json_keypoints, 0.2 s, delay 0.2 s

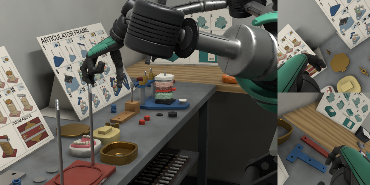R 599 -436 109, 7 -1 -100, 5 -100 1, 25, tips 16 19 107, 16 74 108, 6 44 75, -10 41 66, -22 39 59. L 525 114 175, 1 0 -100, -100 1 -1, 73, tips 15 -3 125, 24 -91 126, 6 -91 125, -10 -40 66, -22 -39 60. Base. Camera -30 1198 479, 37 -89 -27, -92 -38 -1
{"right": {"points": [590.4, -435.5, 228.4, 598.2, -413.5, 108.6, 600.3, -458.7, 109.0], "thumb": [16.1, 18.8, 106.5], "index": [16.3, 74.4, 107.6], "middle": [6.2, 43.6, 74.5], "ring": [-10.2, 40.6, 66.3], "little": [-21.5, 39.1, 59.2]}, "left": {"points": [523.8, 114.2, 294.5, 478.0, 114.4, 174.2, 571.2, 113.6, 174.8], "thumb": [14.6, -2.7, 124.6], "index": [23.7, -90.9, 125.5], "middle": [5.9, -90.7, 125.4], "ring": [-9.7, -39.9, 66.0], "little": [-21.6, -39.0, 59.7]}, "base": [0.0, 0.0, 0.000]}

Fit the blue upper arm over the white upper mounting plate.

{"right": {"points": [625.8, -498.0, 180.1, 638.5, -476.7, 60.8, 641.3, -519.2, 61.1], "thumb": [17.0, 20.6, 106.0], "index": [16.6, 73.1, 108.1], "middle": [6.2, 43.6, 73.6], "ring": [-10.2, 40.4, 66.8], "little": [-21.2, 39.2, 58.9]}, "left": {"points": [523.9, 114.4, 293.9, 477.7, 114.7, 173.7, 571.1, 113.8, 174.1], "thumb": [14.6, -3.0, 124.6], "index": [23.7, -90.7, 125.6], "middle": [5.9, -91.4, 125.5], "ring": [-9.8, -39.8, 66.0], "little": [-21.5, -39.1, 59.8]}}
